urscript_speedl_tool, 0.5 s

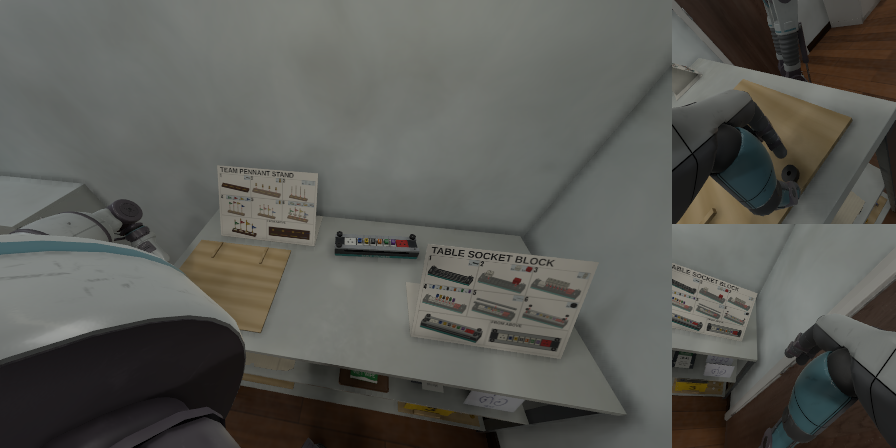R 466 143 -284, 0 100 0, 56 0 83, 119, tips 21 -14 152, 30 130 154, 6 130 154. L -589 690 435, 1 100 -1, -81 1 58, 21, tips 21 -29 153, 22 -87 155, 9 -55 93. Base. Head 34 44. Camera 731, 0 70 72, 100 0 0

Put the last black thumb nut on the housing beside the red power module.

speedl(in_tool([0.000, 0.000, 0.000, 0.00, 0.00, 0.00]), a=5) # right
rq_move(0) # right
set_thumb([0.000, 0.000, 0.000]) # right
set_index([0.000, 0.000, 0.000]) # right
set_middle([0.000, 0.000, 0.000]) # right
speedl(in_tool([0.000, 0.000, 0.024, 0.00, 0.00, 0.00]), a=5) # left
rq_move(216) # left
set_thumb([0.000, -0.004, 0.000]) # left
set_index([0.000, 0.006, 0.000]) # left
set_middle([0.000, 0.000, 0.000]) # left
set_base([0.000, 0.000, 0.000])
set_head([0.00, 0.00])
